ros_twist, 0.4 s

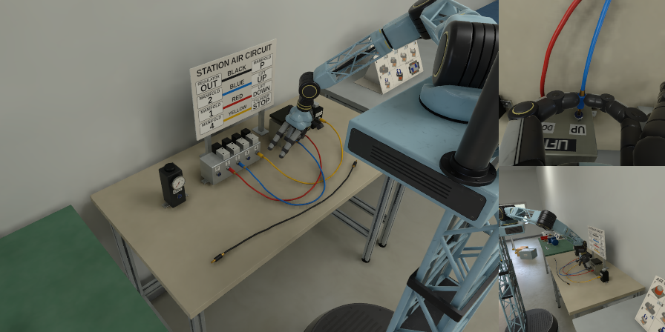R 694 -194 46, 14 4 -99, -11 99 2, 5, tips 0 -16 157, 30 126 155, 0 13 159, -30 127 155. Base. Camera -213 828 1008, 59 -50 -63, -65 -76 0

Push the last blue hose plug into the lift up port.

twist: {linear: {x: 0.022, y: 0.001, z: -0.001}, angular: {x: 0.00, y: 0.00, z: 0.00}}
gripper: {position: 0.000}
thumb: {thumb_x: 0.000, thumb_y: 0.000, thumb_z: 0.000}
index: {index_x: 0.000, index_y: 0.000, index_z: 0.000}
middle: {middle_x: 0.000, middle_y: 0.000, middle_z: 0.000}
ring: {ring_x: 0.000, ring_y: 0.000, ring_z: 0.000}
cmd_vel: {linear: {x: 0.000, y: 0.000}, angular: {z: 0.000}}
